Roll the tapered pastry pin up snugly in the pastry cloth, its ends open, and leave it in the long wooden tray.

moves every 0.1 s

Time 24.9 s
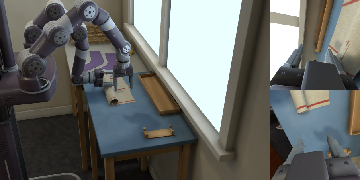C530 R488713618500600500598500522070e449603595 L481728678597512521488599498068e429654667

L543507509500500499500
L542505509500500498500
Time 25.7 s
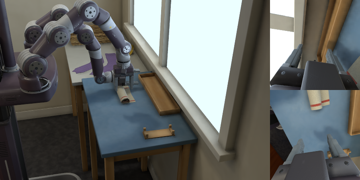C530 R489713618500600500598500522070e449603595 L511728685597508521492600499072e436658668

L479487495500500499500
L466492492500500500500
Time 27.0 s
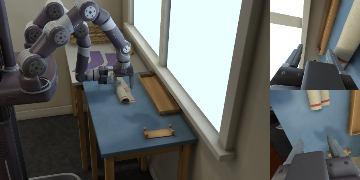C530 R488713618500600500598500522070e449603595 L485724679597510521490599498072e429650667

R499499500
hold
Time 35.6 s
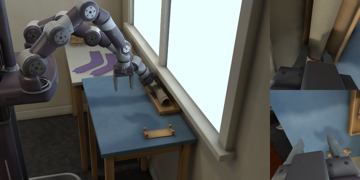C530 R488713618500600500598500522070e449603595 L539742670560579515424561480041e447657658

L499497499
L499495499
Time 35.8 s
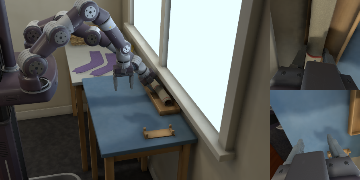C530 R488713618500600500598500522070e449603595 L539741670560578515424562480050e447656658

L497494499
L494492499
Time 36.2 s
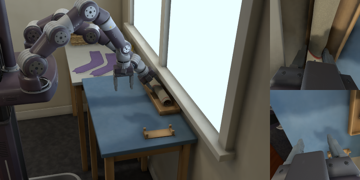C530 R488713618500600500598500522070e449603595 L537738670560578515424562480050e445653658

L478469494500500500503
L474463492
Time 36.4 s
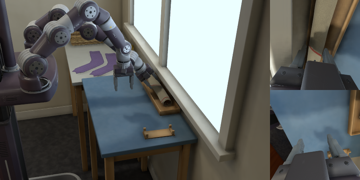C530 R489713618500600500598500522070e449603595 L533731669561578515424562480051e441646657

L472463492500500501519
L473464492
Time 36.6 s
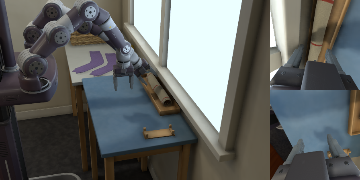C530 R488713618500600500598500522070e449603595 L527723667560578515424562480070e436637657

L477468493
L485482496
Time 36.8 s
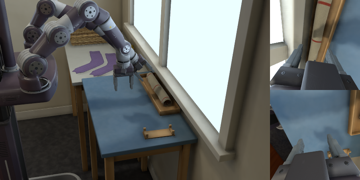C530 R488713618500600500598500522070e449603595 L522716666560578515424562480070e431630656

L494494498
hold
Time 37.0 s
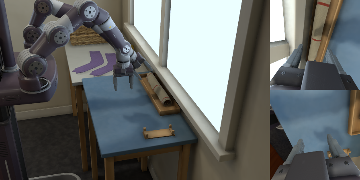C530 R488713618500600500598500522070e449603595 L521715665560578515424562480070e430629656

hold
hold
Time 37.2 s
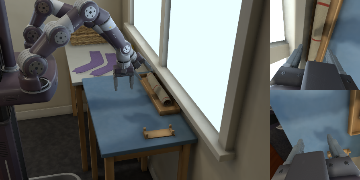C530 R489713618500600500598500522070e449603595 L521715665560579515424562480070e430629656

hold
hold
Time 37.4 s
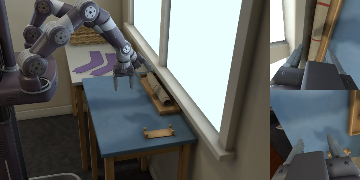C530 R488713618500600500598500522070e449603595 L521715665560579515424562480070e430629656

hold
hold
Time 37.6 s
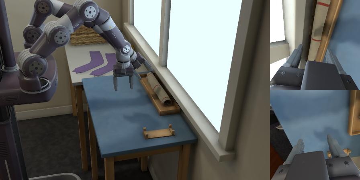C530 R488713618500600500598500522070e449603595 L521715665560579515424562480070e430629656

hold
hold
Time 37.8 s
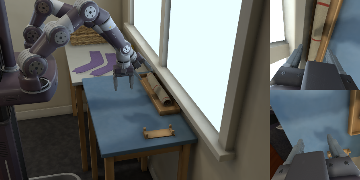C530 R488713618500600500598500522070e449603595 L521715665560579515424562480070e430629656

hold
hold
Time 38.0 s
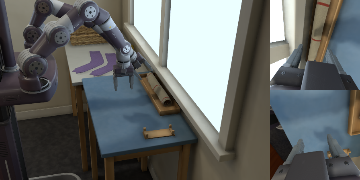C530 R488713618500600500598500522070e449603595 L521715665560579515424562480070e430629656

hold
hold
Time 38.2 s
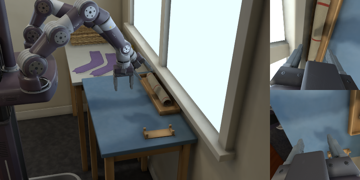C530 R488713618500600500598500522070e449603595 L521715665560579515424562480070e430629656

done
